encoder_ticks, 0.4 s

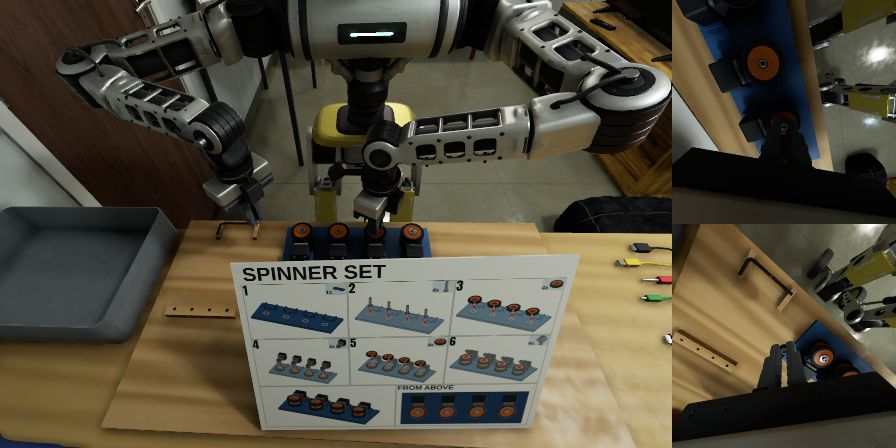R joints 76 67 -86 133 80 -87 -166, 314 -231 123, 0 1 -100, -79 61 0, 9. L joints 89 17 -108 118 -100 74 163, 301 18 80, 0 0 -100, -87 49 0, 9. Torso joints 408. Base. Camera 701 -24 593, -62 -6 -78, -5 100 -4
2910,2810,1068,3566,2956,1061,161,9,3058,2247,819,3391,911,2893,3900,9,408,0,0,2048

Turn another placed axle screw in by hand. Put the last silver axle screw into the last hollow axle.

2903,2809,1063,3563,2945,1068,161,0,3077,2234,790,3383,919,2863,3341,6,413,0,0,2048
